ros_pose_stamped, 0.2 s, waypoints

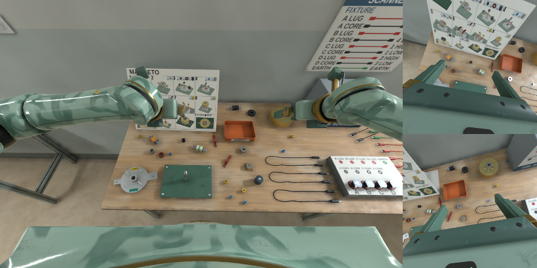R 445 -303 300, 57 -1 -82, -1 -100 0, 110. L 446 120 306, 58 0 -81, 1 -100 1, 110. Base. Head 0 55. Camera 99 0 691, 57 0 -82, 0 -100 0
right_pose: {position: {x: 0.4451, y: -0.3026, z: 0.2996}, orientation: {x: 0.954, y: -0.004, z: 0.299, w: 0.002}}
right_gripper: {position: 0.1100}
left_pose: {position: {x: 0.4459, y: 0.1205, z: 0.3056}, orientation: {x: 0.952, y: 0.005, z: 0.305, w: 0.001}}
left_gripper: {position: 0.1100}
base: {forward: 0.0000, left: 0.0000, turn_left: 0.000}
head: {pan: 0.000, tilt: 0.962}

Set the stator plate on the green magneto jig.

right_pose: {position: {x: 0.4455, y: -0.3026, z: 0.2901}, orientation: {x: 0.954, y: -0.004, z: 0.299, w: 0.002}}
left_pose: {position: {x: 0.4463, y: 0.1204, z: 0.2963}, orientation: {x: 0.952, y: 0.005, z: 0.305, w: 0.001}}
